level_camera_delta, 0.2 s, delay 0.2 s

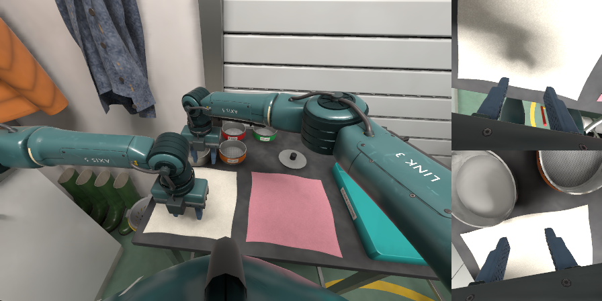R -71 424 412, 0 100 1, 99 0 -12, 51. L -97 423 220, 0 100 0, 99 0 -13, 50. Base. Head 0 43. Camera 492, 0 68 73, 100 0 0

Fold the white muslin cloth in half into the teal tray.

R491537493500498500500 L496537493500498500500 B500500500 E500499
